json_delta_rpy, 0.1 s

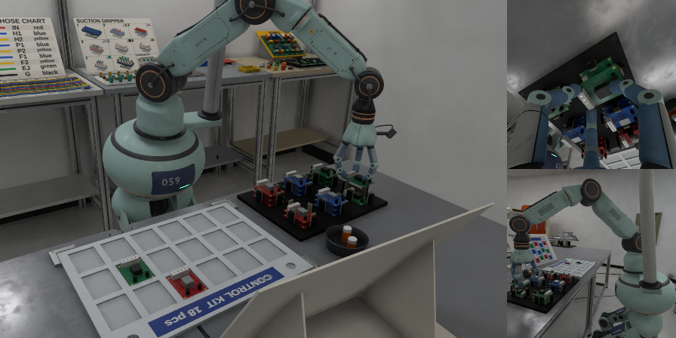R 434 365 73, 0 1 -100, 55 -84 -1, 47, tips 0 -27 147, 33 19 147, -26 15 146. Base. Camera 1119 -484 528, -74 54 -40, 57 82 5

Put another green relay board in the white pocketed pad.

{"arm": {"position": {"x": -1.1, "y": -2.9, "z": 0.0}, "grip": 0.23}}
